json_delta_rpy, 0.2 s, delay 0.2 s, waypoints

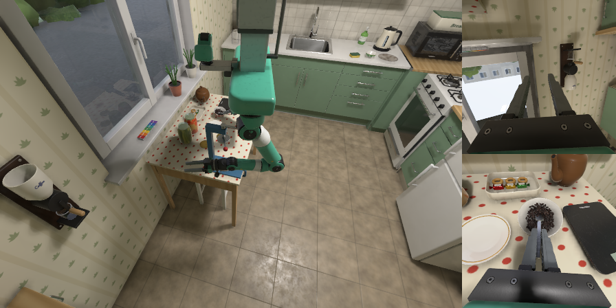R 194 -567 60, 72 -41 -57, -50 -87 0, 8. L 318 228 285, 99 8 -10, -8 100 0, 38. Base. Camera 26 906 1174, 5 -66 -75, -100 -7 0

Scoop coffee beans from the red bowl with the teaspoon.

{"right": {"position": {"x": -5.4, "y": 1.4, "z": -6.0}, "rotation": {"roll": -3.0, "pitch": -5.0, "yaw": -0.4}, "grip": 0.00}, "left": {"position": {"x": 0.2, "y": -0.3, "z": 0.0}, "rotation": {"roll": 0.3, "pitch": 0.3, "yaw": 0.3}}, "base": {"forward": 0.2, "left": 0.1, "turn_left": 0.0}}
